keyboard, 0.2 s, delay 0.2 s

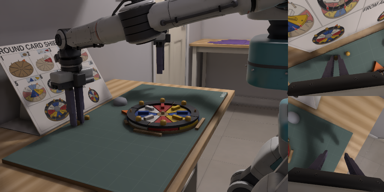R 71 255 1256, 1 100 0, 17 0 99, 71. L -223 331 837, 1 100 0, 64 0 77, 17. Base. Camera 359, -1 29 96, 100 2 0

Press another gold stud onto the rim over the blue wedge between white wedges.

L> r21 x16
